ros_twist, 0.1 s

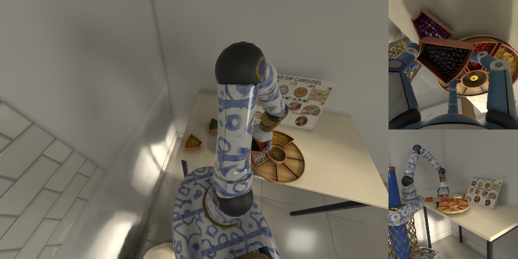R 271 -265 129, -1 -2 -100, -3 -100 2, 91, tips 0 -76 146, 36 21 147, -37 21 146. Base. Camera 9 131 775, 55 -16 -82, -27 -96 0

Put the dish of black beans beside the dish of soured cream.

twist: {linear: {x: -0.107, y: -0.020, z: 0.002}, angular: {x: -0.01, y: -0.05, z: -1.77}}
gripper: {position: 0.076}
thumb: {thumb_x: 0.000, thumb_y: 0.000, thumb_z: 0.000}
index: {index_x: 0.000, index_y: 0.000, index_z: 0.000}
middle: {middle_x: 0.000, middle_y: 0.000, middle_z: 0.000}
cmd_vel: {linear: {x: 0.000, y: 0.000}, angular: {z: 0.00}}
